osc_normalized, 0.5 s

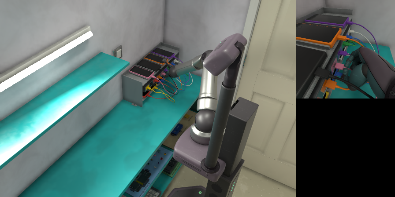R 605 -448 920, 58 4 -81, 6 -100 0, 0, tips 18 38 104, 19 54 106, 7 43 73, -10 40 65, -21 39 59. Base. Camera -342 1022 2165, 46 -61 -64, -79 -61 1

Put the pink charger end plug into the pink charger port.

[0.126, 0.042, 0.013, 0.000, 0.000, 0.000, 0.98, -0.007, -0.039, 0.034, -0.011, 0.060, 0.028, -0.001, -0.001, 0.012, 0.000, -0.002, 0.012, 0.000, 0.000, 0.000, -0.002, 0.000, -0.002]
